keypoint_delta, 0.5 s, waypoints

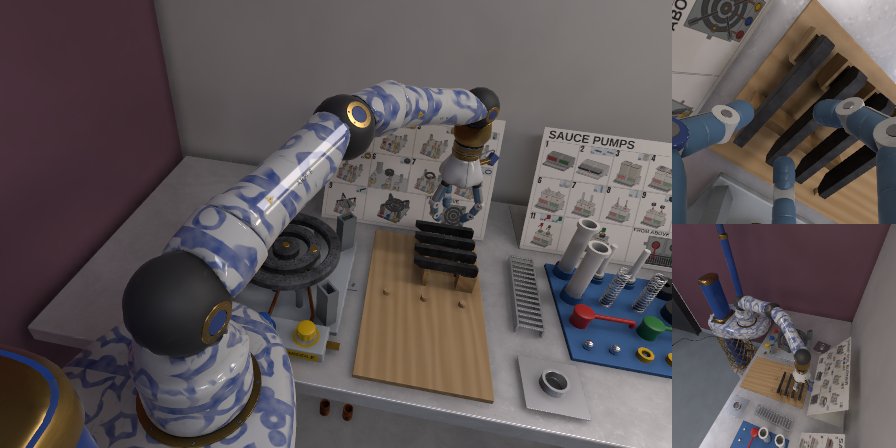R 293 573 782, 1 100 2, 0 2 -100, 50, tips 0 -33 147, 28 16 147, -29 17 147. Base. Camera 701, 4 62 78, 100 -6 0

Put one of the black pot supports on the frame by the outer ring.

R520516504515499502490501504i500500500m500500500 B500500500
